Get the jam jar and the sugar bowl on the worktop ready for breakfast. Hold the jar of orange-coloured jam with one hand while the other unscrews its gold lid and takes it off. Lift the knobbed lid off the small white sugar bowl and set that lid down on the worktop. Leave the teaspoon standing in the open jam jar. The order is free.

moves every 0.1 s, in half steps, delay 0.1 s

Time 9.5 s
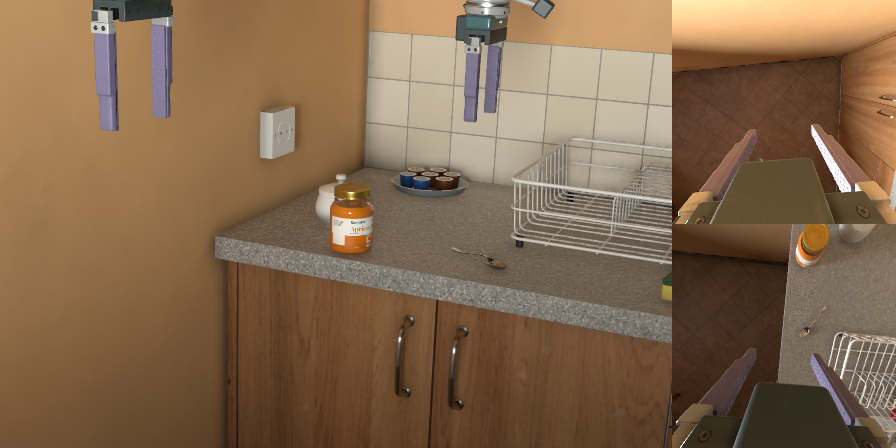C516 R552568631500600500543500590080e606497632 L446553522500600500544500590080e493491492

hold
R495498504502500504500
R485496511507502510500
R470492525514504520500
R454488539522506529500
R441482549528508540500
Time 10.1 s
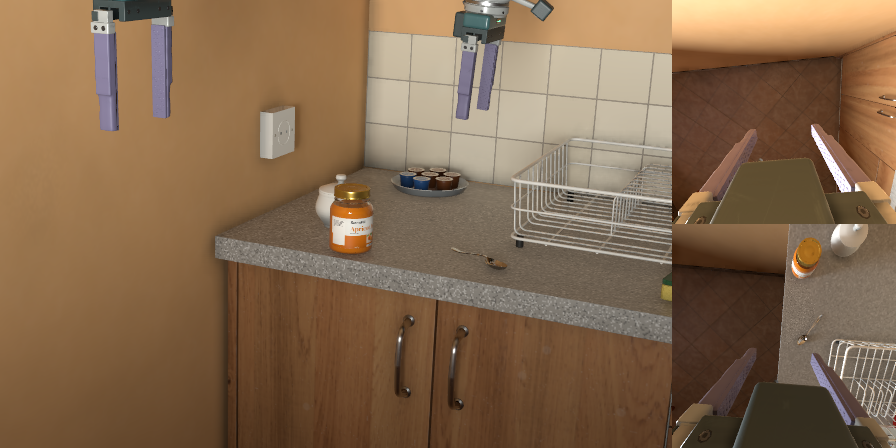C516 R548567634491599506545499589080e607497632 L446553522500600500544500590080e493491492

R433478555531510547500
R430476557532510549500
R430474559533510551500
R430472559531508552500
R432472558531508552500
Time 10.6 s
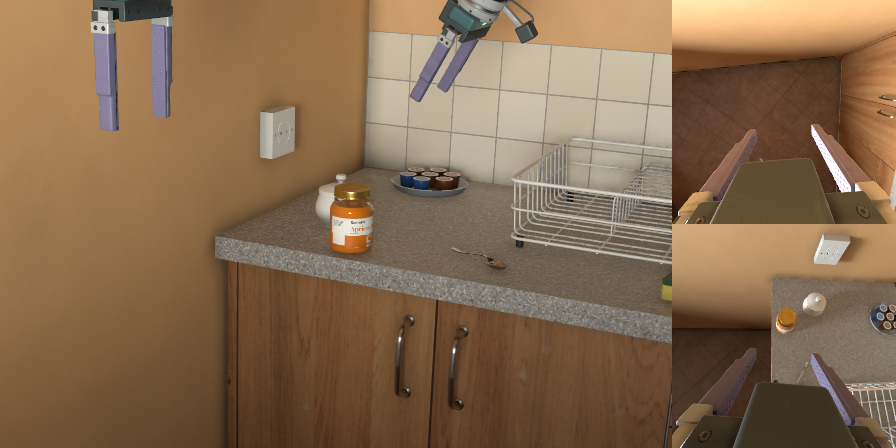C516 R534563646461587529552496585080e612498627 L446553522500600500544500590080e493491492

R434470557530508550500
R439472553529508548500
R450476543524504542500
R463484530516502530500
R479490516510502517500
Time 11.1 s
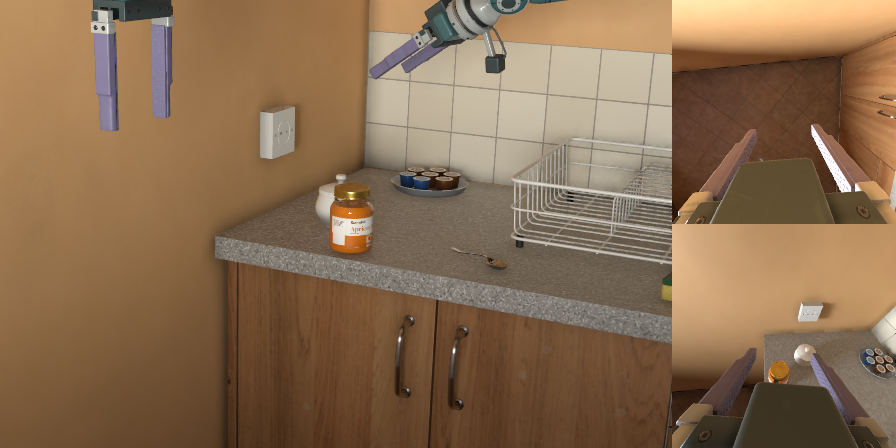C516 R518556659432555549558499581080e610507616 L446553522500600500544500590080e493491492

hold
hold
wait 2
R500502500 L500502500
R498510501e501508502 L500510500e500510500
R498520501e501518502 L500520500e500520500
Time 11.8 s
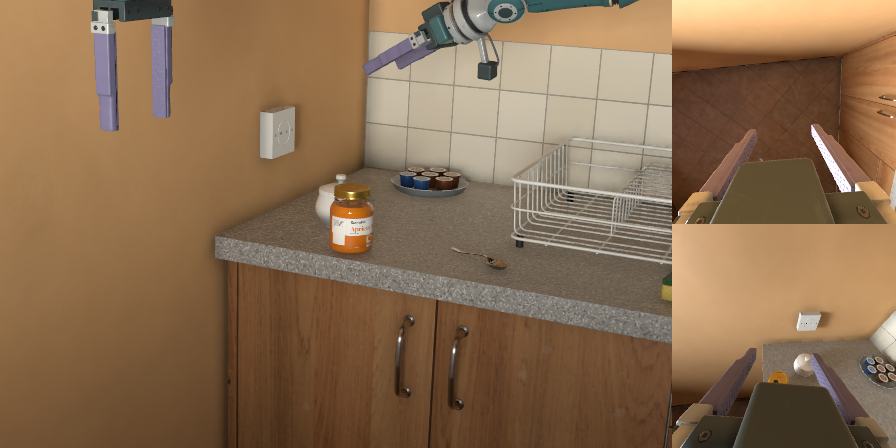C516 R516555660430550551559500581080e608509612 L446553522500600500544500590080e493491492

R500530500e502532504 L500530500e500532500
R500538500e503540501 L500538500e500540500
R500548500e500546500 L500548500e500546500
R500558500e497550495 L500558500e501550502
R500558500e497552495 L500558500e501550502
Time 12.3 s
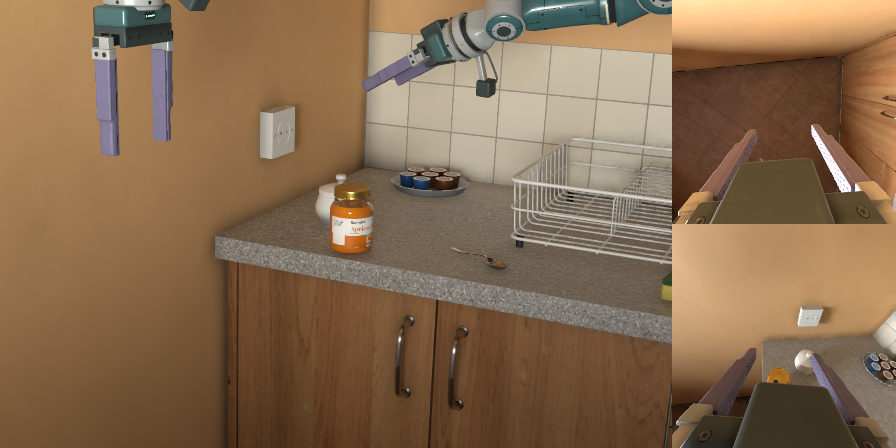C516 R516561661430550551559500581080e608517612 L446560522500600500544500590080e493498492

R500554500e498550496 L500554500e501550502
R500548500e500548500 L500548500e500548500
R500548500e500546500 L500548500e500548500
R500546500e503546501 L500546500e500548500
R500546500e500546500 L500546500e500548500
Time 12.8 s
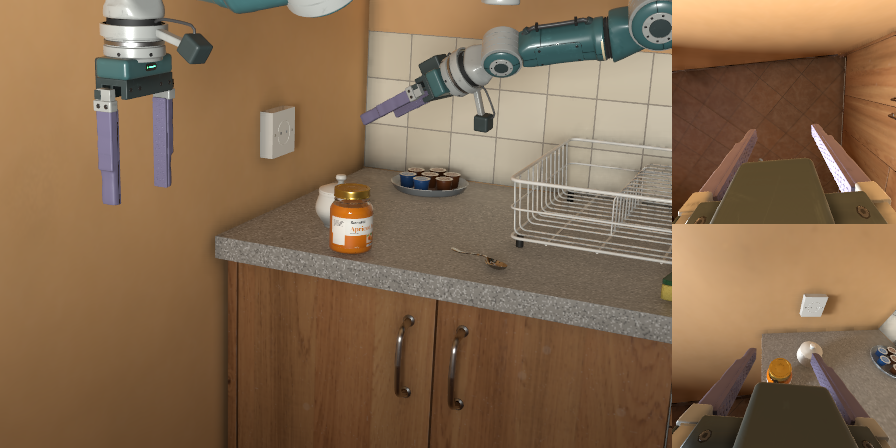C516 R516575661430550551559500581080e608529612 L446574522500600500544500590080e493510492

R500544500e503546501 L500546500e500548500
R500548500e500548500 L500548500e500548500
R500550500e500548500 L500548500e500548500
R500550500e500548500 L500548500e500548500
R500544500e503546501 L500546500e500546500
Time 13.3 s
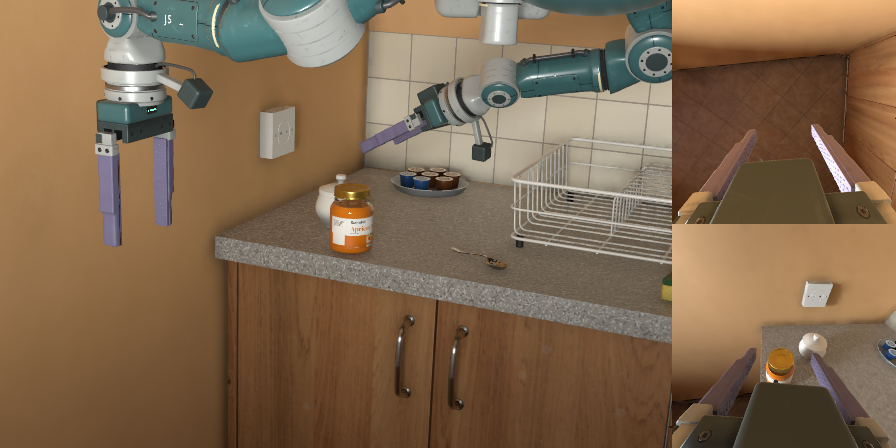C516 R516587661430550551559500581080e608540612 L446585522500600500544500590080e493522492

R500544500e502546499 L500546500e500546500
R500546500e502546499 L500544500e500546500
R500548500e500546500 L500546500e500546500
R500546500e500546500 L500546500e500546500
R500546500e500546500 L500546500e500546500
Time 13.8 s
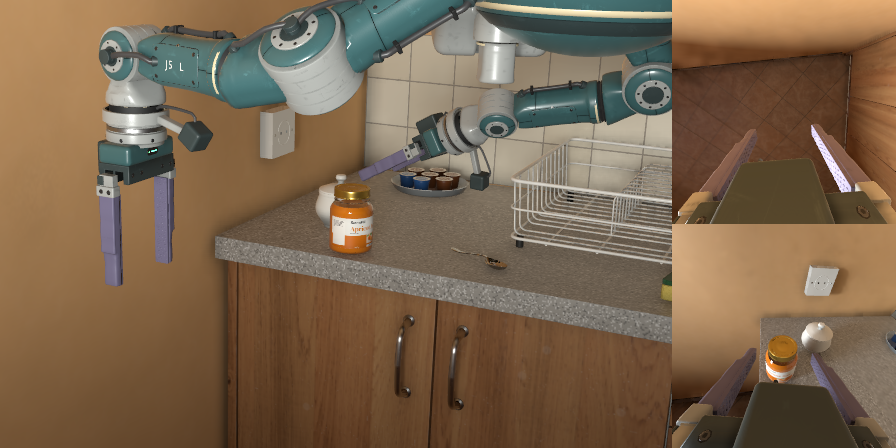C516 R516598661430550551559500581080e608551612 L446596522500600500544500590080e493533492

R500544500e502546499 L500546500e500546500
R500546500e500546500 L500546500e500546500
R500544500e501546502 L500546500e500546500
R500548500e500546500 L500546500e500546500
R500546500e500546500 L500546500e500546500
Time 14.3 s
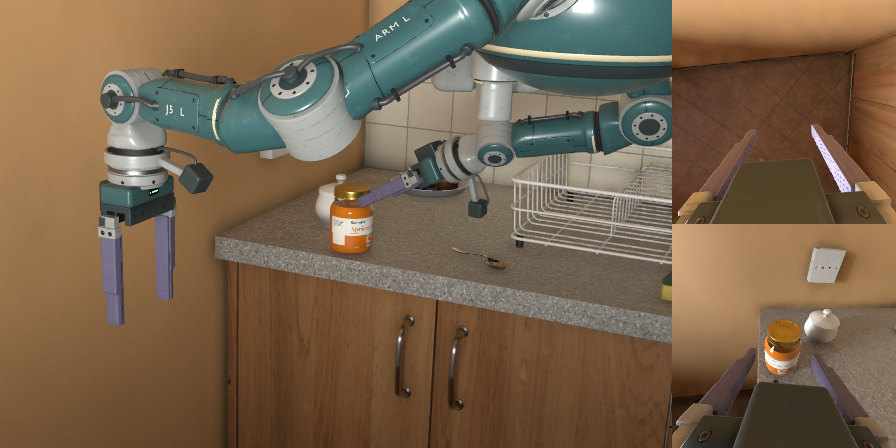C516 R516609661430550551559500581080e608562612 L446607522500600500544500590080e493544492

R500544500e503544501 L500542500e499544498
R500536500e504544505 L500536500e498544496
R500528500e505536506 L500526500e498536496
R500516500e504522503 L500516500e499522498
R500506500
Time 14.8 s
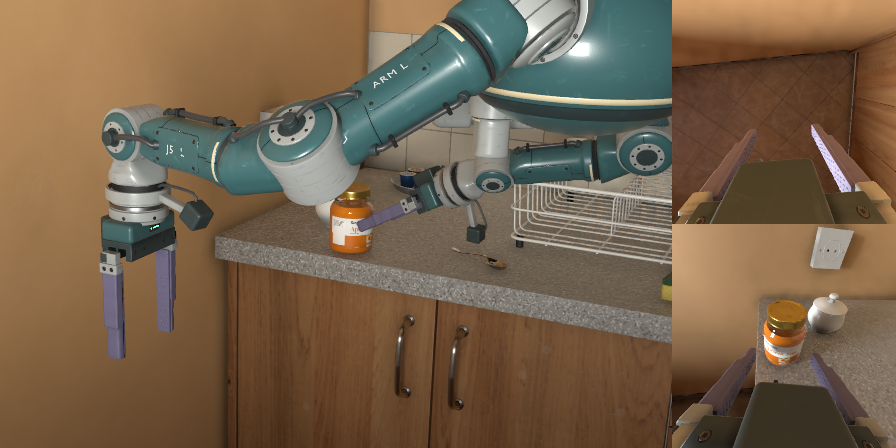C516 R516618661430550551559500581080e608572612 L446616522500600500544500590080e493554492

hold
hold
R492508506
R483514510
R466520522499498503500
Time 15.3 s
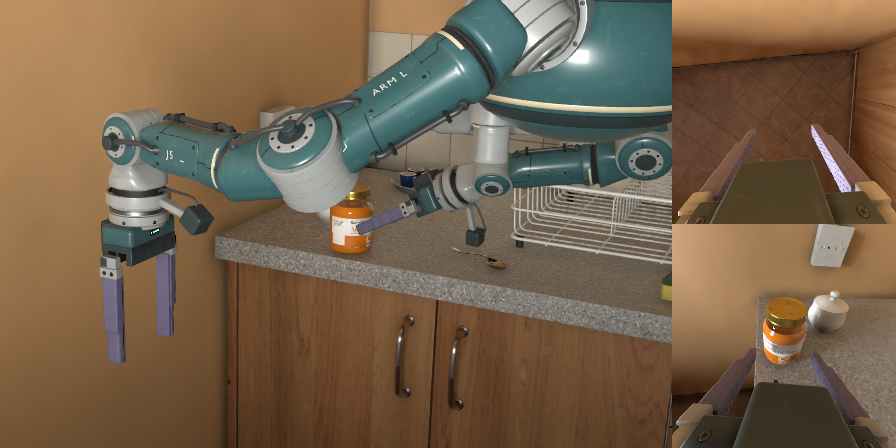C516 R515619661430550551559500581080e608573613 L446617522500600500544500590080e493555492

R458522528
R452516535
R454512530
R467506524
R480504514
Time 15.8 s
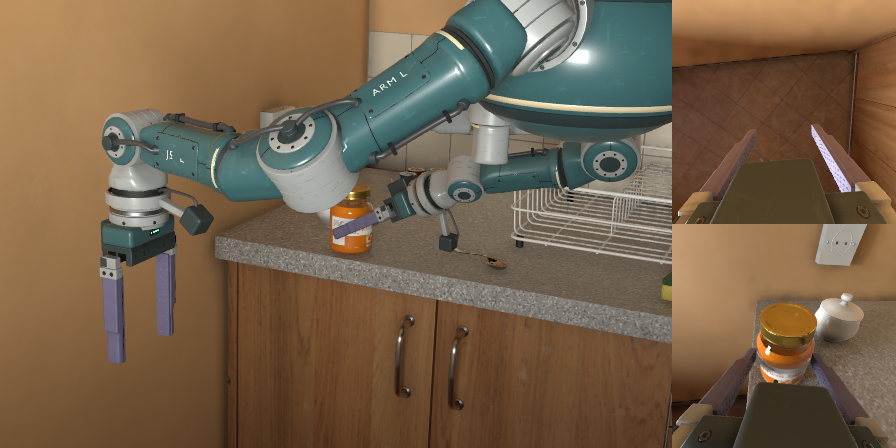C516 R505623668429550550558501581080e597575617 L446617522500600500544500590080e493555492

hold
R496500502
hold
R500500500500500500480
hold
hold
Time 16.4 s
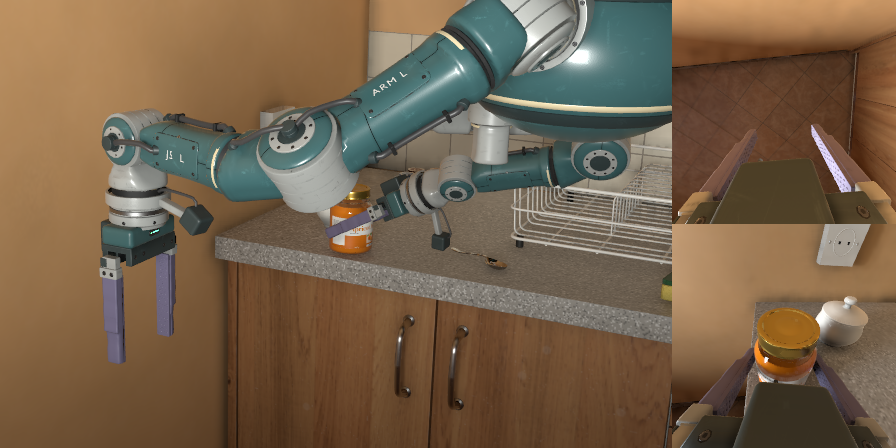C516 R504623669429550550558501581080e594575618 L446617522500600500544500590080e493555492

hold
hold
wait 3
R500494500
R500490500
R500484500
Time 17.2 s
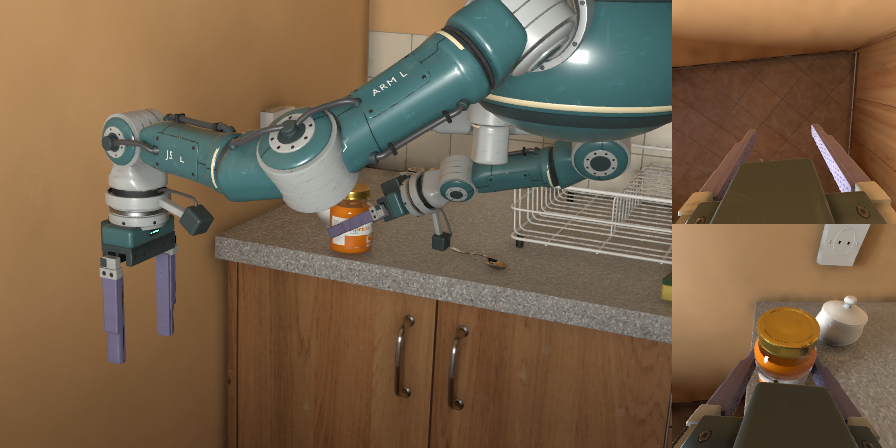C516 R504623669429550550558501581070e594575618 L446617522500600500544500590080e493555492

R496480502
R499484503
R498488501
hold
hold
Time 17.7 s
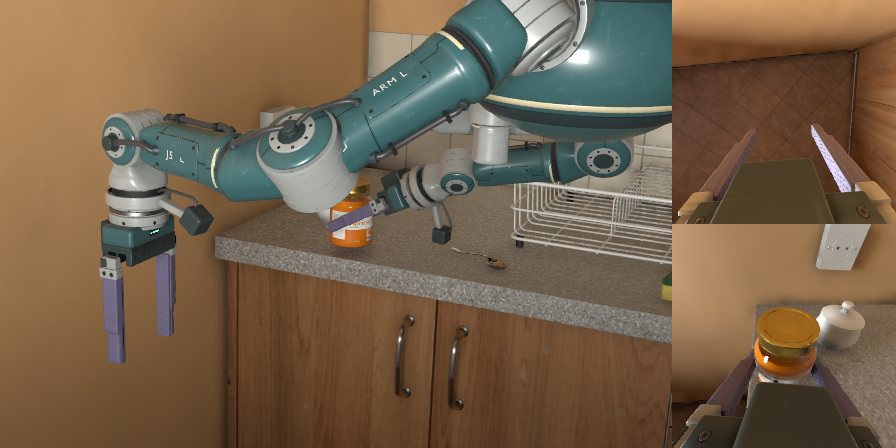C516 R504621669429550550558501581070e595574620 L446617522500600500544500590080e493555492

hold
hold
hold
R499496503
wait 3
R499494494 L507498510500514500500
R499488487 L515494524500530500500
R496478473 L529486544500556500500
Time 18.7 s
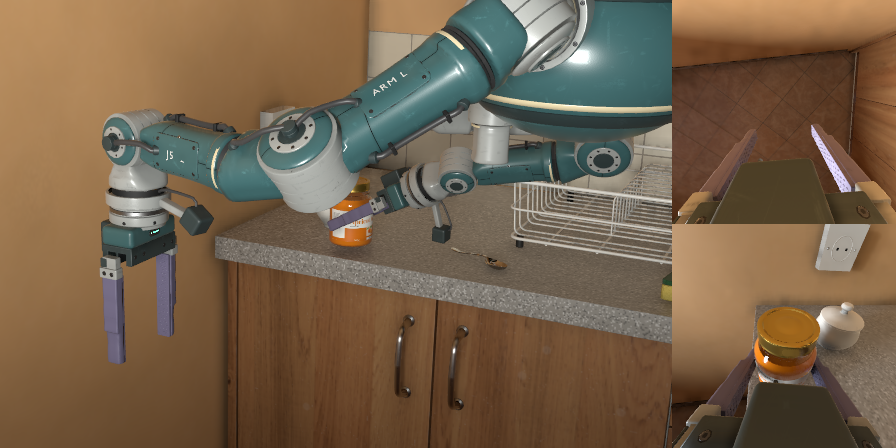C516 R504620669429550550558501581070e595574620 L446617522500600500546500589080e493555492

R494470463 L541480560500578500500
R492460449 L549478572500596500500
R492456440 L553476577500602500500
R490456432 L555476580502606499500
R489460430 L555474580501606497494
